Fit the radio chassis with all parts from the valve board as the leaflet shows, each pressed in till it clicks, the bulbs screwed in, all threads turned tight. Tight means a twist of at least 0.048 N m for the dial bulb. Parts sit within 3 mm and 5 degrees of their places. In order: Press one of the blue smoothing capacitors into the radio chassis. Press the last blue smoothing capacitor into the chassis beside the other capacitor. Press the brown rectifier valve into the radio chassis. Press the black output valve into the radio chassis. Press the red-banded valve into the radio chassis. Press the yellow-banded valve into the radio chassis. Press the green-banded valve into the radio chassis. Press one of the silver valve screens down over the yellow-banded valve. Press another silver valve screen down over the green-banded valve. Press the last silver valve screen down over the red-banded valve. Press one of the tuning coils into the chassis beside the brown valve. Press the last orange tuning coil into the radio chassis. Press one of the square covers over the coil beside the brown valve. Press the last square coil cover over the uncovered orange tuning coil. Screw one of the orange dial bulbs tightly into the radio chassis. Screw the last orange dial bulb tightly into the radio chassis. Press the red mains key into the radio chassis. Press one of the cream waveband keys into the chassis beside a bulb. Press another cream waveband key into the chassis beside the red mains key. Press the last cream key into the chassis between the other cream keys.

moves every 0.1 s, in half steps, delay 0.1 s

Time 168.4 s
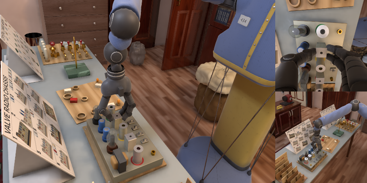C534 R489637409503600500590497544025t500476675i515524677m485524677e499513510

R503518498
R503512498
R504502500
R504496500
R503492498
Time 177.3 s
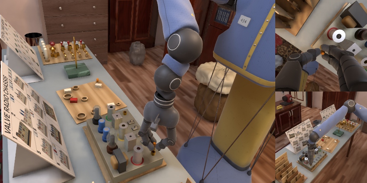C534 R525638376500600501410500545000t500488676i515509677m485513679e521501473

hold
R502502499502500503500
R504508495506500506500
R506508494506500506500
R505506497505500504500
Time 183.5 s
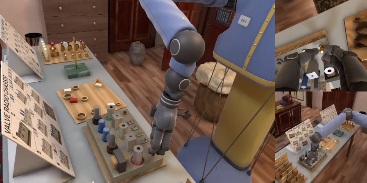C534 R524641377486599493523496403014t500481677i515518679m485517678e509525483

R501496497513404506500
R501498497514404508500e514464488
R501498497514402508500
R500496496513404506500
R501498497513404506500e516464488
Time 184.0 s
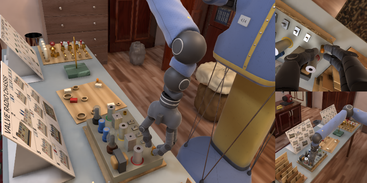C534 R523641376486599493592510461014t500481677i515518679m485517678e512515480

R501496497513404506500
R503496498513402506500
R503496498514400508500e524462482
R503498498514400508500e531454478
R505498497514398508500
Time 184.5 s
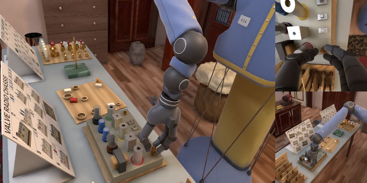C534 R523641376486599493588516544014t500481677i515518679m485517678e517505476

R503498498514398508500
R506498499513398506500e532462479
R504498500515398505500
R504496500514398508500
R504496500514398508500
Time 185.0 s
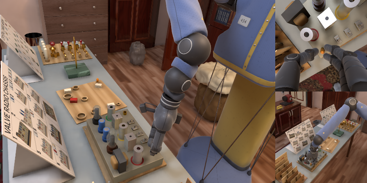C534 R524641375486599493501507600014t500481677i515518679m485517678e529490469

R505498501513398506500e542464473
R505500504513400506500
R504500502514398508500
R504502502513410506500e522492485
R504504502509430504500e482520505
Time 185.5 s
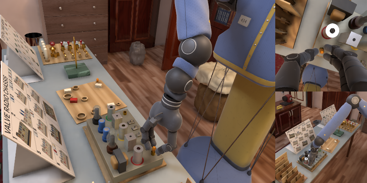C534 R525642375485599493418492557014t500481677i515518679m485517678e540481463

R501506502505456501500e469530511
R499502503503482501500
hold
R504496500
Rt500502499i500498499
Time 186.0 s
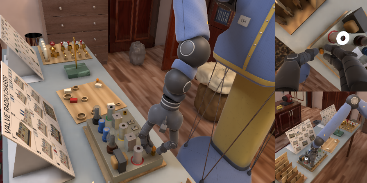C534 R525643376486599493406489532014t500481677i515518679m485517678e537483465

Rt500506499i500494499m500495500
Rt500506500i500494500
Rm500495500
Rt500499500i500495500m500495500
Ri500495500m500495500
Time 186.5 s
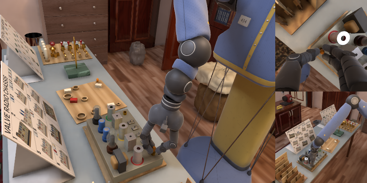C534 R525643376486599493406489532004t500486677i515511678m485512678e537483465

Ri500495500m500495500
Rt500505499i500499499m500499499
Rt500509498i500497498m500497498
Rt500512496i500495497m500495497
Rt500510496
R500496500497516499500t500510496e477524508
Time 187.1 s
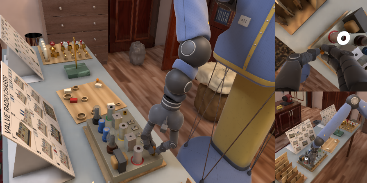C534 R525643376486599493406489532000t500487677i515509678m485510678e537484465

R502496499495540499500m500494498
R501496497491566496500
R499494498487588494500
R499496498486600492500
R499496498487604494500
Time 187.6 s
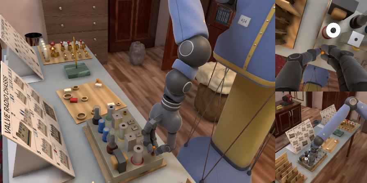C534 R525643375486599493439498579000t500488677i515508678m485509678e529491469

R499494498487600494500
R500496500485602495500
R500496500485602495500e473548513
R500496500485604495500
R501496502487600494500
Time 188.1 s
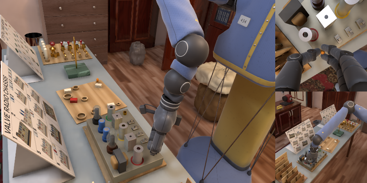C534 R524643375486599493542513590000t500488677i515508677m485509678e517507476

R501496502486598492500e477546513
R501496502487598494500
R504496502487598494500
R504496502487598494500
R504496502485598495500e485544511
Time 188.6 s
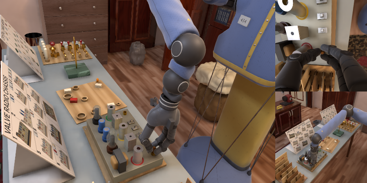C534 R523643376486599493598515515000t500488677i515508677m485509678e511519480

R505496501485596495500
R507496500487596494500
R506498499486598492500e494540501
R506498499487596494500
R506496499487592494500
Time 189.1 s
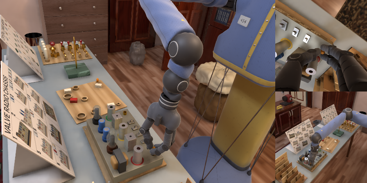C534 R523643377486599493570505429000t500488677i515507677m485508678e508529483

R508498498487592494500
R505498497487594494500e497536502
R507498496487592494500
R507496496485592495500
R506498494488582495500
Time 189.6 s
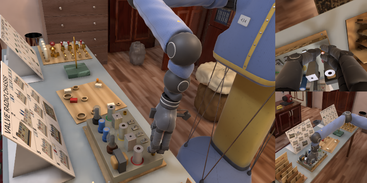C534 R524643378486599493489491401000t500488676i515507677m485508678e507539485

R506498494491568496500
R504498495494544497500
R502498496496518500500
R502496496498504501500
hold
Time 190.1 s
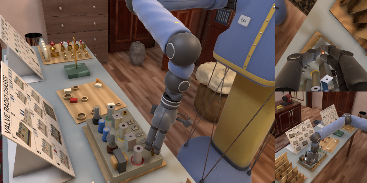C534 R525643377486599493455488412000t500488676i515507677m485508678e507543485

Ri500495498
Rt500507497i500497499m500497498
Rt500501499i500503500m500502500
Rt500495500i500508501m500508500
Rt500494500i500510501m500509501
R502498496t500494500i500510501m500509501
hold
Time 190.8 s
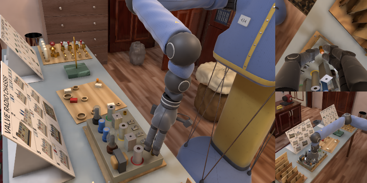C534 R524643377486599493455487412011t500482676i515516678m485516678e507543484

Rt500499500i500501500m500501500
hold
R502494499501484502500
R502490499506460503500
R500490500510436506500e502456496
R500492500510420506500e504450495
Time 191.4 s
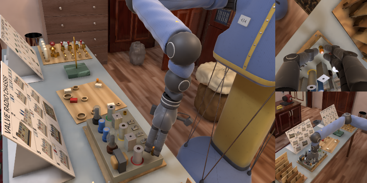C534 R524642377486599493469489406014t500481676i515517678m485517678e507541484

R500492500513410506500
R500494500513408506500
R499496498513408506500
R501498497513408506500e507472492
R501498497513406506500
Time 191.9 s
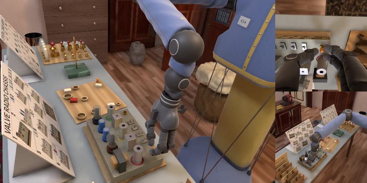C534 R523641377486599493558502418013t500481676i515517678m485517678e509528483

R502496496513406506500e510466490
R502498499514402508500
R502498499513404506500
R501498497513404506500e514466488
R502498496513404506500
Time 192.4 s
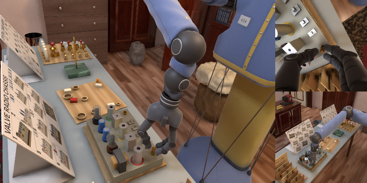C534 R523641376486599493599514498013t500481676i515517678m485517678e512518480

R504496495513402506500
R505496497514402508500e521460484
R503496498511404507500
R503496498513400506500e523458484
R506498499514398508500
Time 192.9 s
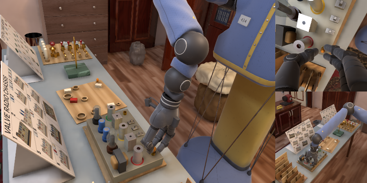C534 R523641375486599493558514580013t500481676i515517678m485517678e517506476

R506498499514398508500
R504498500513400506500e529460481
R506498499513400506500
R505496501514398508500
R504498502516398507500
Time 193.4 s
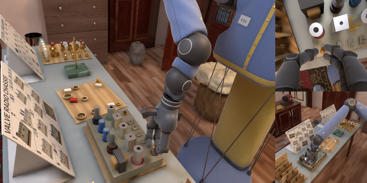C534 R524641375486599493465502594013t500481676i515517678m485517678e526493471

R504500502515396505500
R505504501512410505500e516488488
R504504502507432505500e486520503
R501504502506456503500e473532513
R499502503503482501500
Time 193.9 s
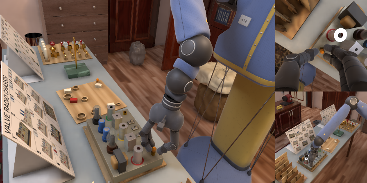C534 R525642376486599493410490542013t500481676i515517678m485517678e529490469

R503500501500496500500
hold
Rm500499500
Rt500504500i500495500m500495500
hold
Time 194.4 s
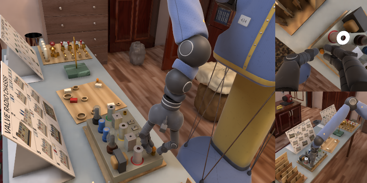C534 R525643376486599493407489534013t500481676i515517678m485517678e528492470

Rt500505500i500495500m500495500
Rt500504500i500495500m500494500
Rt500499500i500495500m500495500
Rt500499500i500495500m500499500
Rt500504498i500499499m500498498
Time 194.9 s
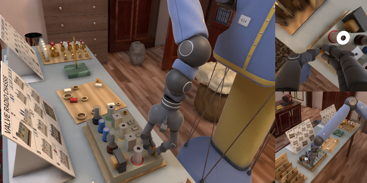C534 R525643376486599493407489534003t500485677i515510678m485511679e528492470

Rt500509497i500498498m500496497
Rt500509497i500498498m500495498
Rt500506498
R502498499497516499500e479532507
R502498499495538499500e463550519
R499498498491564496500t500506498i500496499
R499498498489588493500m500495498
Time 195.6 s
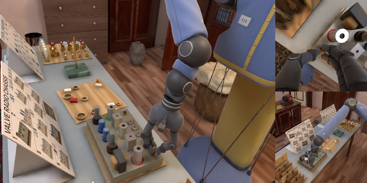C534 R525643376486599493415492552000t500487676i515509677m485510678e522499473

R499498498487600494500t500508497i500496498m500494498
R499498498485602495500i500495498
R499498498487596494500m500494498
R497498499487588494500t500509496
R500498500488586495500e490526506
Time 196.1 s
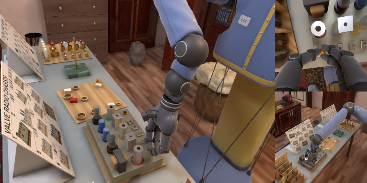C534 R524643375487599493491506599000t500487676i515508677m485509678e514512478

R500498500488590495500
R500498500487596494500e489536504
R498498501487598494500
R501498502487598494500
R501498502487596494500
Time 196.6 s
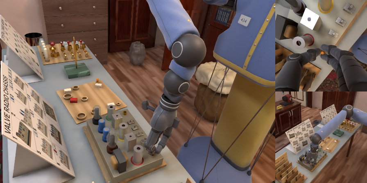C534 R523643376486599493573515567000t500488676i515508677m485509678e511521480

R501498502487596494500e489542509
R501496502487596494500
R504498502487596494500
R505498501487594494500e492536509
R505498501487594494500
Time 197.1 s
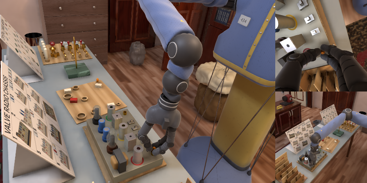C534 R523643377486599493597512480000t500488676i515507677m485508678e508532483

R504498500488592495500
R504498500487592494500
R504498500487592494500e496532505
R506498499487592494500
R505498497486594496500
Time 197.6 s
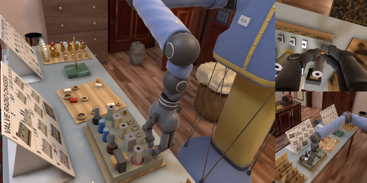C534 R523643377487599493545500411000t500488676i515507677m485508678e507541485

R505498497488592495500
R505498497487588494500e501518497
R504498495488578495500
R504498495491566496500e502454492
R502498496494542497500
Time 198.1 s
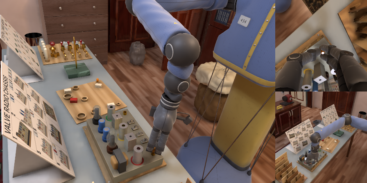C534 R524644377486599493465489407000t500488676i515507677m485507678e507540484

Re503472494
R501498497e500488500
hold
hold
Rt500508497
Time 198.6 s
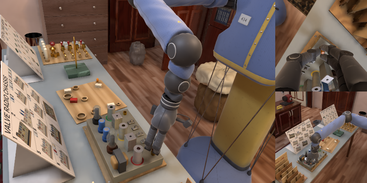C534 R524644377487599493454487412000t500488676i515507677m485507677e507537484

Rt500506498i500498499m500498499
Rt500500499i500504500m500503500
Rt500495500i500509501m500509500
Rt500494501i500510502m500510501
Rt500494501i500510502m500510501
hold
R503494501502482503500t500499500i500502500m500501500e505478493
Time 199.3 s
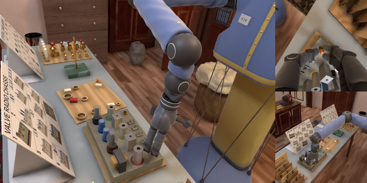C534 R524644377487599493454487412011t500482677i515516678m485516678e507537484

R501490502505458504500i500499500
R500488500509434504500i500499500e507466492
R500492500513416506500e508466491
R500494500514406508500e508466493
R501496497513404506500
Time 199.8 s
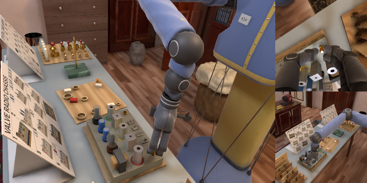C534 R524642377486599493499493400014t500481677i515517678m485517678e508528483

R501496497513404506500e509464492
R500498500513404506500
R502496499513404506500
R501498497514404508500e515464487
R501496497514404508500
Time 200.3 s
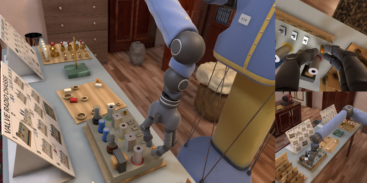C534 R523642377486599493585508448014t500481677i515517678m485517678e512515480

R502496496513404506500e519462485
R502498496513404506500
R501498497514402508500
R503498498514402508500e526460481
R505496497513400506500
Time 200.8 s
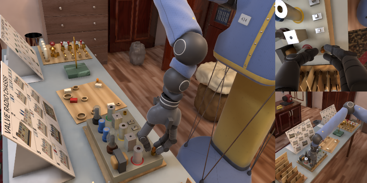C534 R523642376486599493591516539014t500481677i515517678m485517678e518503475

R505496497513400506500e529460481
R503498498513400506500
R504498500514400508500
R504498500514400508500e539460475
R506496499513398506500
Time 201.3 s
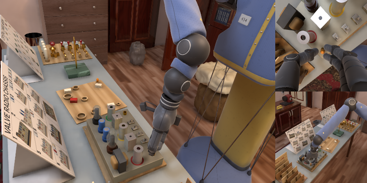C534 R524642375486599493517510598014t500481677i515517678m485517678e528491469

R505496501513400506500
R504498502514400508500e542466473
R505500501516398507500
R504502502513404506500
R504506502509424504500e496508498
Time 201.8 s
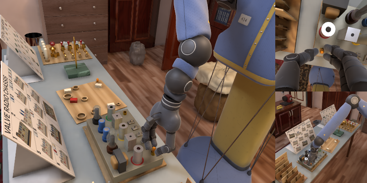C534 R525642376486599493428494569014t500481677i515517678m485517678e540481462

R501504502506448503500e468532512
R499504503504474502500
hold
hold
R504496500500500500500
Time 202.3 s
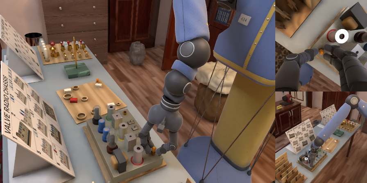C534 R525644376486599493409490541014t500481677i515517678m485517678e536483464

hold
Rt500505500i500494500m500496500
hold
Rt500505500i500494500m500496500
Rt500501500i500494500m500495500
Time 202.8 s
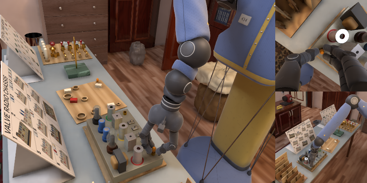C534 R525643376486599493409490541006t500485677i515513678m485514678e536483464

Ri500495500
Rm500495500
Rt500502499i500498499m500499500
Rt500505498i500496498m500498499
Rt500508497i500494497m500496498
hold
R503496501500508500500e482520505
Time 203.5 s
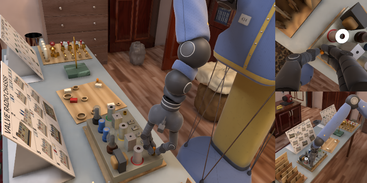C534 R525644376486599493409490541000t500486677i515508678m485510678e536483464

R502496499496532498500e467534514
R502496496491558496500
R502496499488582495500t500507497
R501496497487598494500t500508497i500494498m500495498
R501496497486604492500
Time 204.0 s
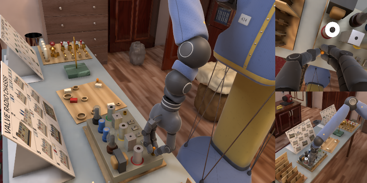C534 R525644375486599493441498581000t500487676i515507678m485509678e529491468

R501496497484606493500i500493497e464550518
R500496500485602495500t500508497m500494498
R500496500487598494500
R500496500487598494500
R500496500487600494500e477548513
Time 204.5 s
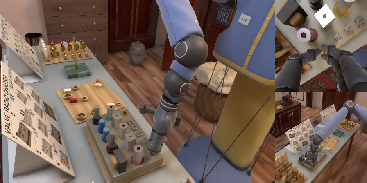C534 R524643375486599493545513589000t500487677i515507678m485509678e517506476

R501496502487600494500
R503496501487598494500
R503496501485598495500e482542513
R504496502487596494500
R505496501487596494500
